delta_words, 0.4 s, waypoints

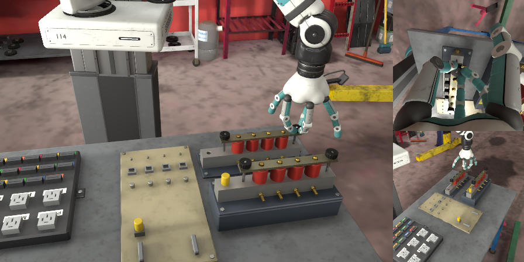R 262 516 749, 1 100 0, -60 0 -80, 15, tips 0 -16 145, 89 -29 145, 11 7 144, -5 17 146, -91 -29 144. Camera 1477, 0 58 82, 100 -1 0

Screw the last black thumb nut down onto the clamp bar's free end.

R right 0 tipaway 0 close 4t502529478i500500500m480493488r505464476l502501501
